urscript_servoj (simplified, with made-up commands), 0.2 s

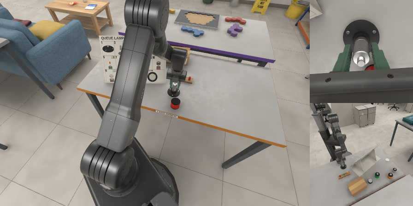R joints 58 57 75 0 48 -6, 310 -517 60, 0 0 -100, -78 -62 0, 36. Torso joints 442. Base. Head -37 54. Camera -111 -47 734, 47 -35 -81, -60 -80 0
servoj([1.0059, 0.9901, 1.3050, -0.0002, 0.8451, -0.1043])
rq_move(172)
set_torso([0.442])
set_base([0.000, 0.000, 0.0000])
set_head([-0.6417, 0.9435])

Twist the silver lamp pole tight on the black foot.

servoj([1.0048, 0.9895, 1.3057, -0.0008, 0.8463, -0.5740])
